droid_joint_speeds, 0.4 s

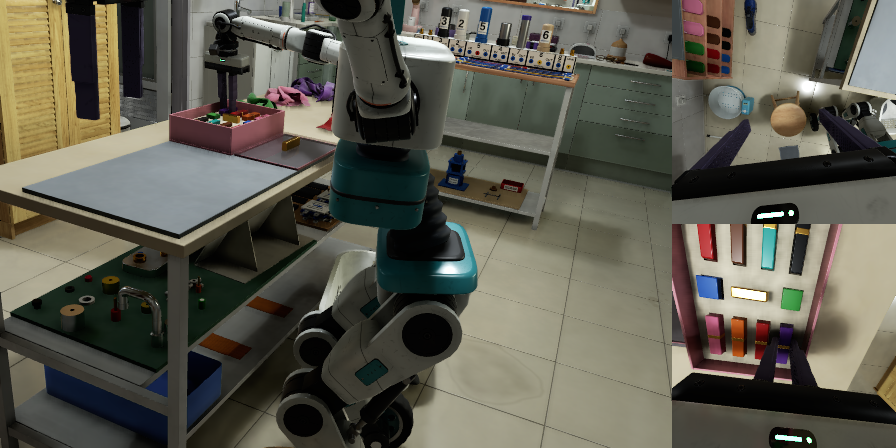R joints 90 57 -82 42 -103 96 -87, 510 -615 75, -3 -10 -99, 94 -33 0, 21. L joints -13 132 22 74 129 -103 2, 406 472 324, 0 0 -100, 0 -100 0, 128. Torso joints 255. Base. Camera 76 1239 508, 3 -92 -38, -99 -8 10

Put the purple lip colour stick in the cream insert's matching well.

[-0.01, 0.00, 0.00, 0.01, 0.00, -0.01, -0.02, 0.72, 0.00, 0.00, 0.00, 0.00, 0.00, 0.00, 0.00, 0.00, 0.000, 0.000, 0.000, 0.000]
